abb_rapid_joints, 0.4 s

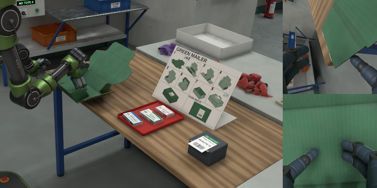R joints -16 8 101 33 -85 108, 544 -35 802, 23 -2 -97, -4 -100 1, 40, tips 0 -29 146, 12 28 146, -12 28 146. L joints -6 -19 121 -2 -78 35, 496 235 812, 83 30 -46, -34 -39 -86, 73, tips 0 46 145, 12 -45 146, -12 -44 146. Torso joints 564. Base. Camera -458 -1594 1748, 61 65 -46, 75 -65 7
T_ROB_R: MoveAbsJ [-16.2,8.4,101.1,33.2,-84.7,107.8], vmax, fine, tool0;
T_ROB_R: g_MoveTo 40.3;
T_ROB_R: Set_thumb [0.0,-29.4,145.5];
T_ROB_R: Set_index [11.5,27.8,146.4];
T_ROB_R: Set_middle [-11.5,28.2,145.9];
T_ROB_L: MoveAbsJ [-6.0,-19.0,121.4,-1.7,-77.5,35.2], vmax, fine, tool0;
T_ROB_L: g_MoveTo 73.1;
T_ROB_L: Set_thumb [0.0,45.5,145.3];
T_ROB_L: Set_index [11.5,-44.9,146.1];
T_ROB_L: Set_middle [-11.5,-44.4,146.3];
Set_torso [564.5];
Set_base [0.0,0.0,0.0];

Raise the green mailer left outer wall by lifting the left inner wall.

T_ROB_R: MoveAbsJ [-15.7,7.8,100.0,34.4,-83.2,106.6], vmax, fine, tool0;
T_ROB_R: g_MoveTo 42.6;
T_ROB_R: Set_thumb [0.0,-29.4,144.9];
T_ROB_R: Set_index [11.5,27.9,146.3];
T_ROB_R: Set_middle [-11.5,31.4,149.8];
T_ROB_L: MoveAbsJ [7.1,-12.3,123.7,21.8,-89.7,34.7], vmax, fine, tool0;
T_ROB_L: g_MoveTo 72.9;
T_ROB_L: Set_thumb [0.0,45.3,145.3];
T_ROB_L: Set_index [11.5,-45.0,146.1];
T_ROB_L: Set_middle [-11.5,-44.4,146.2];
Set_torso [563.6];
